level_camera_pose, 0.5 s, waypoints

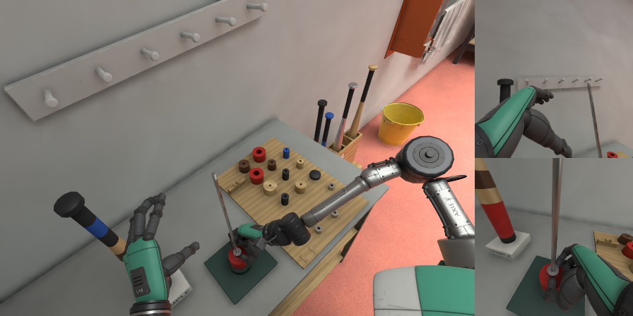R -82 751 281, -41 83 -37, -64 2 77, 11, tips 18 30 107, 17 66 108, 7 45 63, -10 43 56, -22 42 51. L -164 427 223, 21 44 87, 46 75 -48, 96, tips 15 12 123, 21 -106 124, 4 -106 125, -13 -107 122, -28 -104 102. Base. Camera 839, -9 75 66, 99 11 0
R479688320459583463436502577011t500500500i500500500m500500500r500500500l500500500 L459607306521544587546575452096t500500500i500500500m500500500r500500500l500500500 B500500500

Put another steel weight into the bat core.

R500684334458583463436502577025t499489500i499510499m500499510r500498507l501498505
